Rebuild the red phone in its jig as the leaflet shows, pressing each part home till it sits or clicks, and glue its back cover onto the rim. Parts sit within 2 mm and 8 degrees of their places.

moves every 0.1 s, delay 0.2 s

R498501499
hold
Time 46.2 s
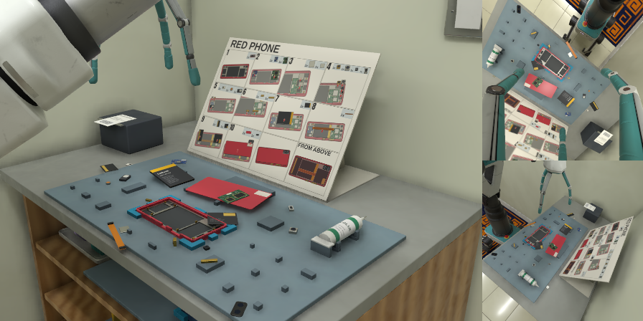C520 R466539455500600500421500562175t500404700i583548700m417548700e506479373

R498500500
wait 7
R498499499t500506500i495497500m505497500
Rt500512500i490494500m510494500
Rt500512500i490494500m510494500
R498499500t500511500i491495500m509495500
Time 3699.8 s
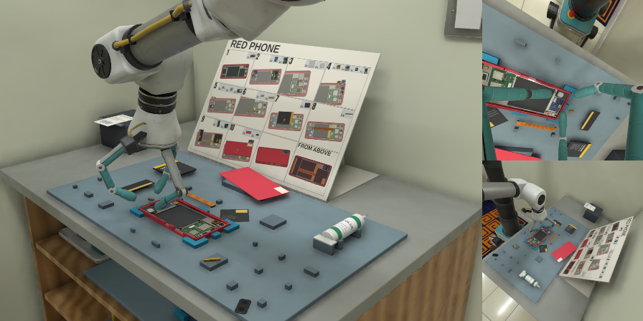C520 R461599449484597516439477576044t500472668i525515667m475515668e512492362

R497500501491535501500
R497501500492535501500
R497501501493536500500
R498500501493535499500
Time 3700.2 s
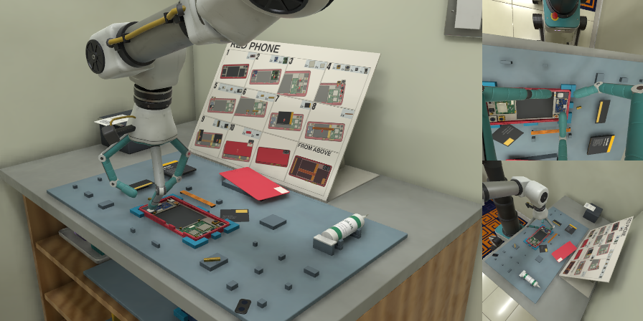C520 R461599448488599512472485595044t500472668i525515667m475515668e511495364

R498500501493535499500e494509509
R498500500493535499500
R497501500494536498500
R497501500494536498500
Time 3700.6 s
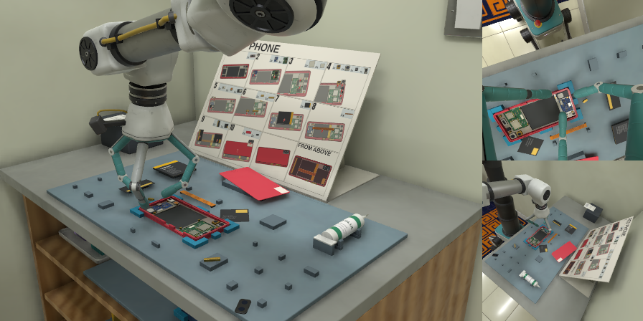C520 R461598449492599508512493599044t500472668i525515667m475515668e509499366

R498500501495535497500
R498500501496533497500e494509508
R498500501497529497500
R499501500497524498500
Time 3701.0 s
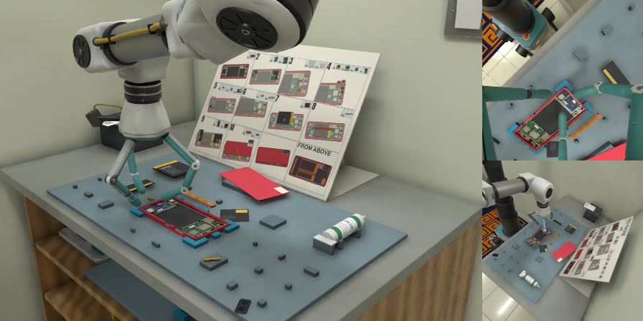C520 R461599448497600503550499586044t500472668i525515667m475515668e506503368

R498501500498517498500
R498501500498512499500
hold
hold
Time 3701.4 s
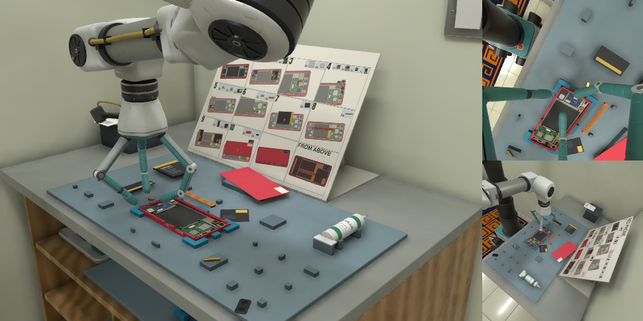C520 R461599448500600500572500570044t500472668i525515667m475515668e504505369

hold
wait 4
R499493499
R499486499500500499500t500497502i502501502m498501502
R500480499499496498500t500492517i507504517m493504517
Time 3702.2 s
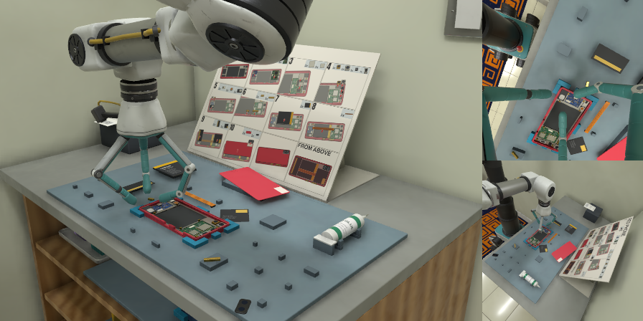C520 R461599448500600500574500567044t500472668i525515667m475515668e504506370

R501481498497490497500t500487531i512506531m488506531
R502486496495482496500t500490525i509505525m491505525
R503493495492475495500i504502512e503487519
R504498494491472494500t500499502e502487522
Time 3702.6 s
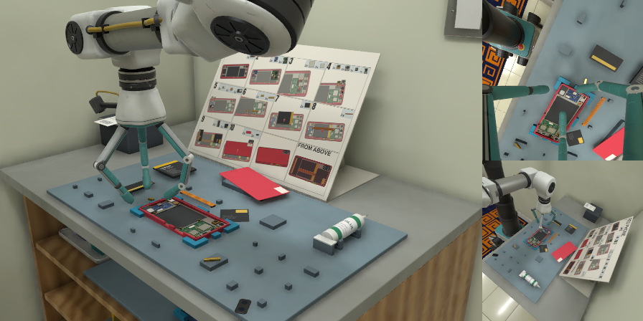C520 R462593448501600499572500570065t500461688i534520687m466520688e505504371

R504501494490471494500
R504501495491475495500
R503501495491479497500
R502500496493485498500
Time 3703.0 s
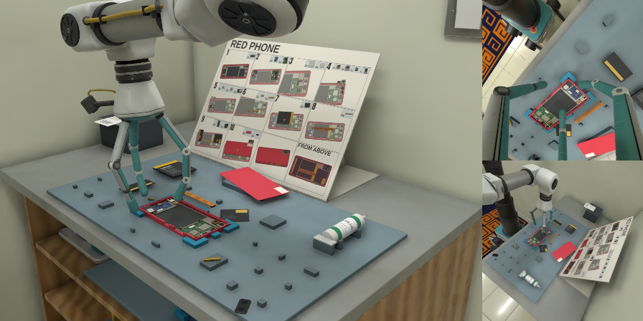C520 R464591446509599492548503588074t500457699i538522699m463522699e506500377

R501501498495490499500
R500501499498495499500
hold
R498502499
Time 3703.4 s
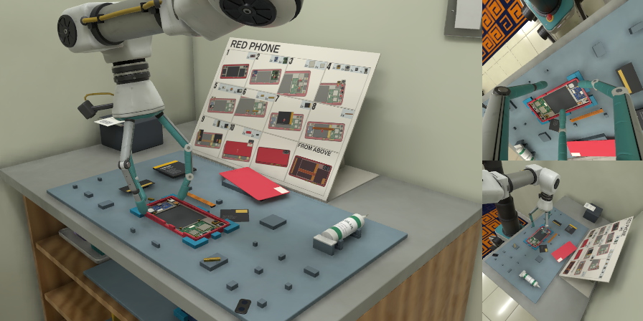C520 R466591444514598486529510595074t500457699i538522699m463522699e505498381

R498504500
R498506500
R499506500
hold
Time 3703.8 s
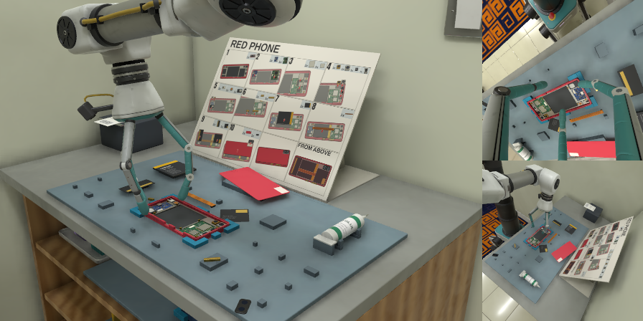C520 R466592444515598485528510596074t500457699i538522699m463522699e505499381

hold
hold
R499501498
R500501498i499500500
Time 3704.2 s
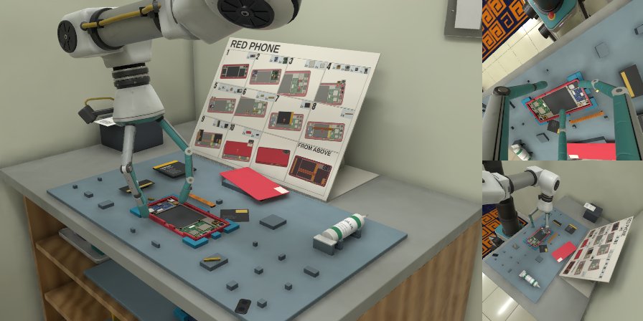C520 R466593444515598485528510596074t500457699i538522699m463522699e505499381

hold
R500502498
R500502498
R500502497i498498500
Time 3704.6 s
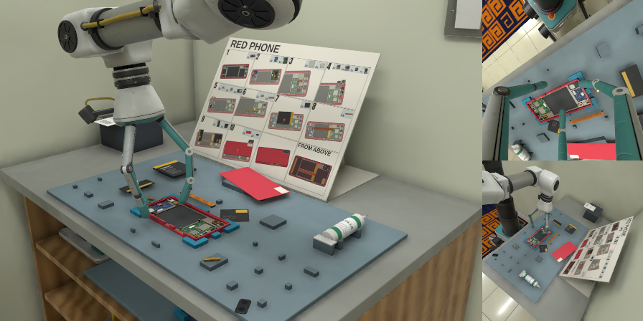C520 R466593444515598486528510596075t500457699i539523699m463522699e505499381

R501501497i497498501
hold
Ri496497501
Ri495496500
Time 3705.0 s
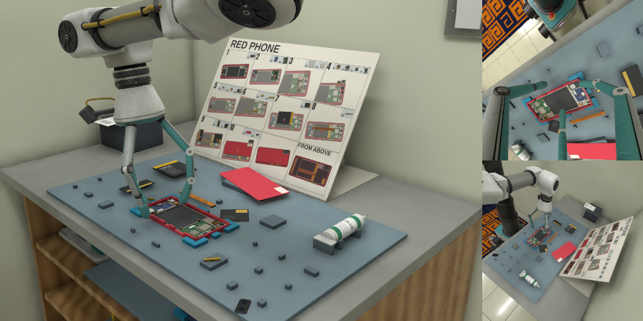C520 R466593444514598486528510596076t500457699i540524700m463522699e505499380

Ri494496500
hold
Ri493495499
hold
Ri492495499
R500501498i492494499
R500499498
R500497498i491494499
R500493498
R500492498i490493499
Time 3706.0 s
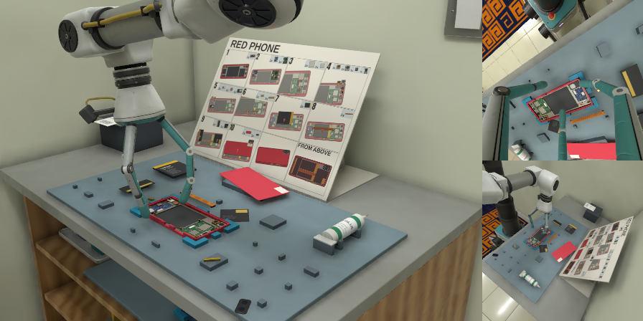C520 R466593444514598486527510596076t500457699i540523700m463522699e505499380

R500491498i490493499
R500493498i489493499
Ri489493499
Ri489492499
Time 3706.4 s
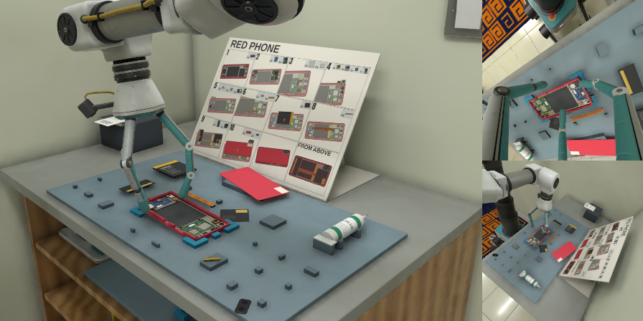C520 R466590444514598486528510596075t500457699i540523700m463522699e506498380

hold
hold
Ri488492498
hold
hold
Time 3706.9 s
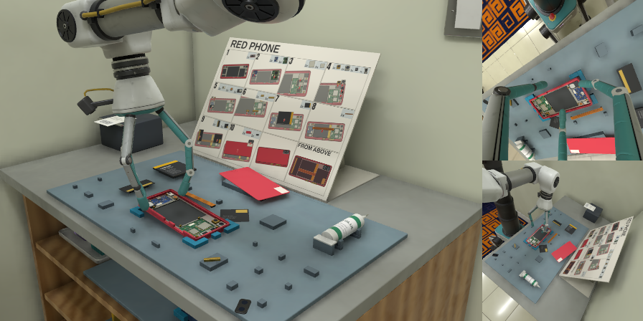C520 R466589444514598486528510596075t500457699i539522700m463522699e506497380

R501503498i488492498
R501505498i487492498
R501507498
R501507498
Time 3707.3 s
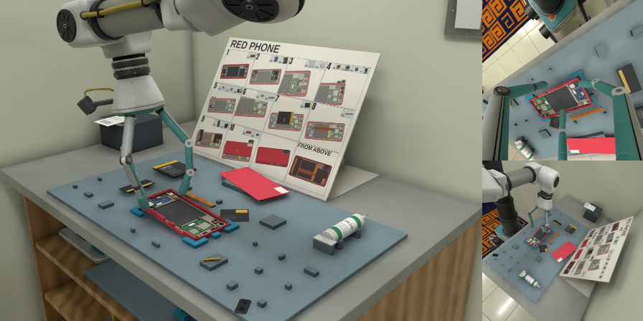C520 R466589444514598486528510596075t500457699i539522700m463522699e506497380

R501507498
R501507498
R501507498499500499500
R501506498i486492497
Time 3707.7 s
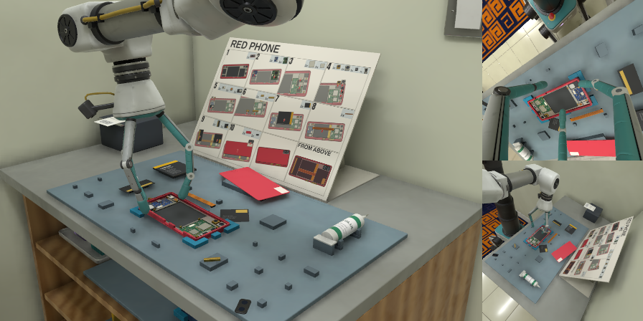C520 R466591444514598486527510596075t500457699i539522700m463522699e506498380

hold
Ri486491497
hold
Ri486491498
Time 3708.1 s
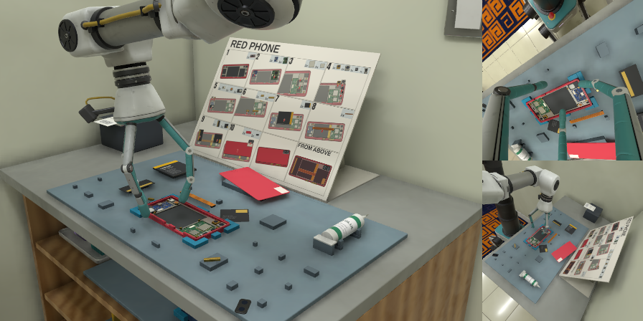C520 R466593444514598486527510596074t500457699i539522699m463522699e505499380

Ri485491498
hold
hold
R499501498
R498501500
Ri485491498
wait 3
